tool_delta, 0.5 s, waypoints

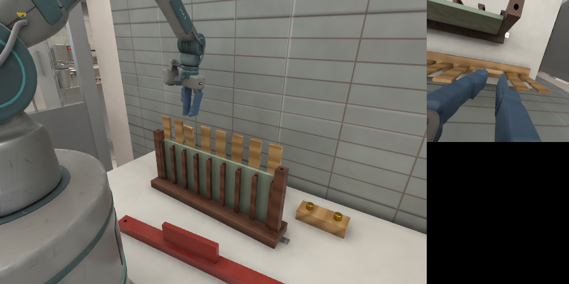R -101 278 917, -11 99 2, -73 -9 68, 21. Base. Camera 534, 0 40 92, 100 0 0

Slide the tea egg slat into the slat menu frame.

R500495512485492583504 B500500500
